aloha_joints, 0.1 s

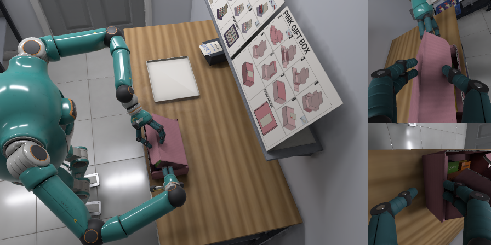R joints 52 63 -22 81 102 -88 -71, 517 -293 890, 0 59 -81, 0 81 59, 47, tips 0 -32 145, 12 32 147, -12 32 147. L joints 99 37 -76 108 49 -44 95, 486 -162 983, 40 -70 -59, -83 0 -56, 44, tips 0 32 145, 12 -30 147, -12 -30 147. Torso joints 447. Base. Camera 412 -733 2120, 16 49 -86, 98 -21 7
[1.727, 0.650, -1.330, 1.891, 0.854, -0.764, 1.662, 0.35, 0.000, 0.032, 0.145, 0.012, -0.030, 0.147, -0.012, -0.030, 0.147, 0.914, 1.104, -0.382, 1.415, 1.781, -1.540, -1.235, 0.37, 0.000, -0.032, 0.145, 0.012, 0.032, 0.147, -0.012, 0.032, 0.147, 0.447, 0.000, 0.000, 0.000]

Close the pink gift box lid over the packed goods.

[1.714, 0.645, -1.335, 1.870, 0.804, -0.751, 1.651, 0.35, 0.000, 0.031, 0.146, 0.012, -0.031, 0.147, -0.012, -0.030, 0.147, 0.920, 1.099, -0.397, 1.414, 1.762, -1.540, -1.227, 0.25, 0.000, -0.031, 0.145, 0.012, 0.025, 0.146, -0.012, 0.026, 0.147, 0.447, 0.000, 0.000, 0.000]
